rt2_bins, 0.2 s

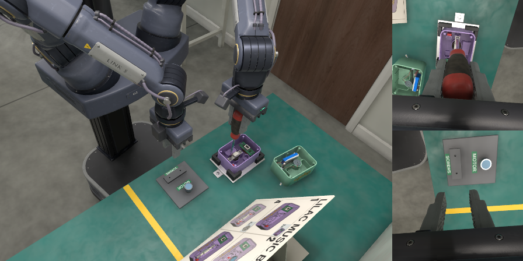R 430 -175 962, -1 0 -100, 99 -16 -1, 30. L 528 -26 1008, 0 -1 -100, -99 14 0, 29. Base. Camera 769 -506 1624, -39 49 -78, 75 66 4

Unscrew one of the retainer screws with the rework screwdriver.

0 128 128 128 128 128 128 185 128 128 128 130 127 37 255 128 128 128
